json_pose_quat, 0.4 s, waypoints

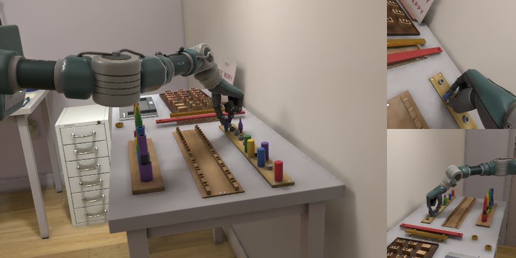R 657 145 844, 0 -1 -100, 84 55 -1, 0, tips 15 37 124, 16 58 125, 6 44 71, -10 40 63, -21 39 57. Base. Camera 526 -985 1177, 3 95 -30, 100 -5 -7
{"arm": {"position": [0.657, 0.145, 0.844], "rotation": [0.001, -0.477, -0.879, 0.003], "gripper": 0.000, "thumb": [0.015, 0.037, 0.124], "index": [0.016, 0.058, 0.125], "middle": [0.006, 0.044, 0.071], "ring": [-0.010, 0.040, 0.063], "little": [-0.021, 0.039, 0.057]}, "base": [0.000, 0.000, 0.000]}

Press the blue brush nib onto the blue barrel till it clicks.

{"arm": {"position": [0.635, 0.115, 0.889], "rotation": [0.000, -0.477, -0.879, 0.003], "thumb": [0.016, 0.047, 0.121], "index": [0.018, 0.050, 0.122], "middle": [0.006, 0.044, 0.067], "ring": [-0.010, 0.040, 0.059], "little": [-0.021, 0.039, 0.053]}}
